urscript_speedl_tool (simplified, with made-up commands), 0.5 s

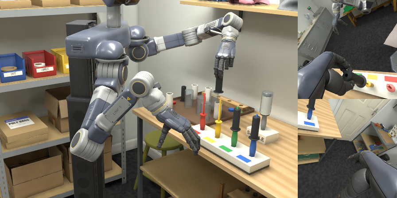R 95 515 976, 0 100 0, 98 0 -19, 96, tips 15 -12 123, 21 106 124, 4 106 125, -13 107 122, -28 104 102. L 307 393 1413, -1 100 0, 38 0 93, 20, tips 15 -28 124, 25 -63 126, 7 -63 125, -10 -42 56, -22 -42 51. Base. Camera 731, 0 34 94, 100 -1 0

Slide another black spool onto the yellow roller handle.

right: speedl(in_tool([0.001, 0.000, 0.000, 0.00, 0.00, 0.00]), a=5)
right: rq_move(0)
right: set_thumb([0.000, 0.000, 0.000])
right: set_index([0.000, 0.000, 0.000])
right: set_middle([0.000, 0.000, 0.000])
right: set_ring([0.000, 0.000, 0.000])
right: set_little([0.000, 0.000, 0.000])
left: speedl(in_tool([-0.023, -0.021, 0.034, 0.00, 0.00, 0.03]), a=5)
left: rq_move(241)
left: set_thumb([0.000, 0.000, 0.000])
left: set_index([0.000, 0.000, 0.000])
left: set_middle([0.000, 0.000, 0.000])
left: set_ring([0.000, 0.000, 0.000])
left: set_little([0.000, 0.000, 0.000])
set_base([0.000, 0.000, 0.000])
